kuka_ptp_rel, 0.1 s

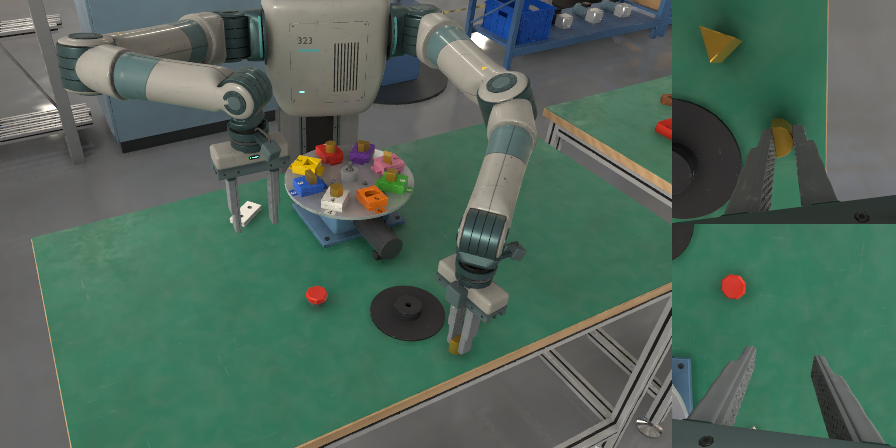R joints 105 38 -95 100 -78 92 -134, 609 -198 1019, 0 0 -100, 27 -96 0, 59. L joints 93 12 -115 46 -70 75 -35, 799 166 848, -1 0 -100, 90 43 0, 19. Torso joints 658. Base. Camera 1528 -184 1717, -78 12 -61, 13 99 2

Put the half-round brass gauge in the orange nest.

L: PTP_REL {A1 0.07, A2 -0.08, A3 0.05, A4 -0.28, A5 0.07, A6 0.19, A7 -0.19}
L: GRIP(0.0)
